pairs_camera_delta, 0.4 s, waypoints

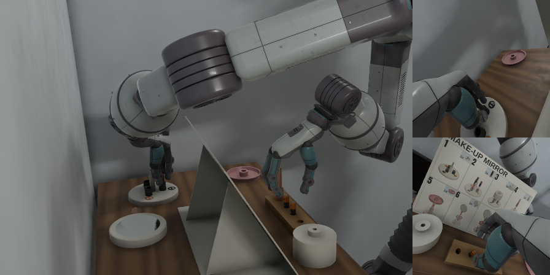R 211 124 1097, 6 96 29, -100 6 1, 44, tips 21 26 153, 34 90 155, 9 90 155. L -133 117 1316, 8 94 32, -25 34 -91, 17, tips 21 -40 153, 34 -76 154, 9 -77 155. Base. Camera 551, -6 -95 -29

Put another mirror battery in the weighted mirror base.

R: position x=+9 y=+9 z=+3 grip=-21 thumb thumb_x=+0 thumb_y=+9 thumb_z=+0 index index_x=+0 index_y=-9 index_z=+0 middle middle_x=+0 middle_y=-10 middle_z=-1 | L: position x=+7 y=-39 z=-44 rotation rx=+0.0 ry=-0.7 rz=-0.2 grip=+20 thumb thumb_x=+0 thumb_y=+12 thumb_z=+0 index index_x=+0 index_y=-11 index_z=+0 middle middle_x=+0 middle_y=-10 middle_z=+0 | base forward=+0 left=+0 turn_left=+0.0
